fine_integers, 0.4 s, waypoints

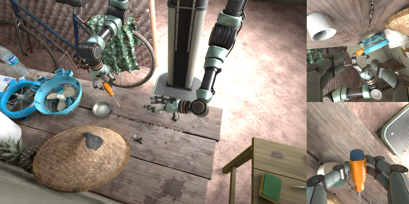R 409 -307 782, 0 0 -100, -77 63 0, 23, tips 0 -21 145, 12 19 146, -12 19 146. L 452 -55 781, -3 -96 -26, 86 -16 49, 50, tips 0 34 146, 12 -33 146, -12 -33 147. Camera 856 131 1497, -49 -21 -85, -28 96 -7
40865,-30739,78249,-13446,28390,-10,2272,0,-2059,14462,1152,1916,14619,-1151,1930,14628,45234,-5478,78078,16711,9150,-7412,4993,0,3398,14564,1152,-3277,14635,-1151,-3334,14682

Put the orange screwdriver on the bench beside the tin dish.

39902,-32679,75387,-18398,25488,46,815,0,1114,12866,1152,-592,13525,-1151,-582,13533,45223,-5444,78070,16739,9143,-7396,4995,0,3405,14519,1152,-3316,14626,-1151,-3338,14603
